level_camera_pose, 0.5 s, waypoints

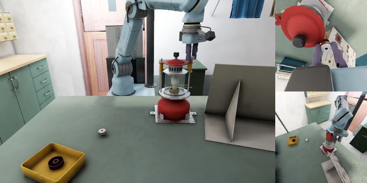R 196 147 685, 0 100 -1, 79 1 62, 25. Base. Camera 405, -1 39 92, 100 3 0
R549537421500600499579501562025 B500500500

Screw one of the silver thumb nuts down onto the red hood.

R548537422500600499586500551035
